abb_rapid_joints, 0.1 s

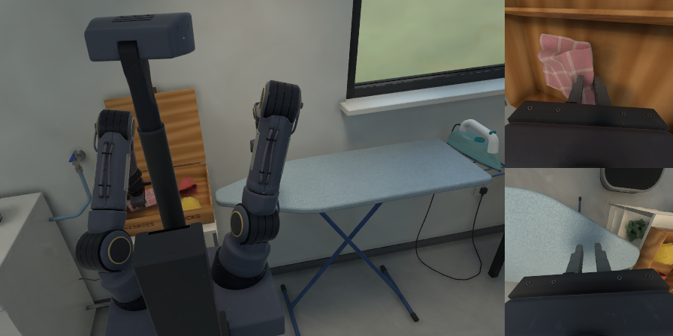R joints -15 11 -27 105 -17 63 -14, 400 -318 1042, 0 0 -100, -18 98 0, 20. L joints -33 52 -42 106 56 11 42, 548 180 871, 42 0 -91, -91 2 -42, 18. Torso joints 540. Base. Camera -693 -93 1745, 84 -13 -53, -19 -98 -7
T_ROB_R: MoveAbsJ [-15.4,10.6,-26.8,104.7,-16.8,62.7,-13.9], vmax, fine, tool0;
T_ROB_R: g_MoveTo 19.8;
T_ROB_L: MoveAbsJ [-32.8,52.4,-41.9,105.7,56.1,11.1,41.6], vmax, fine, tool0;
T_ROB_L: g_MoveTo 18.3;
Set_torso [539.5];
Set_base [0.0,0.0,0.0];

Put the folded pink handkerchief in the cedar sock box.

T_ROB_L: MoveAbsJ [-34.2,52.2,-43.7,106.3,55.5,12.9,42.7], vmax, fine, tool0;
Set_base [-0.1,0.1,0.0];
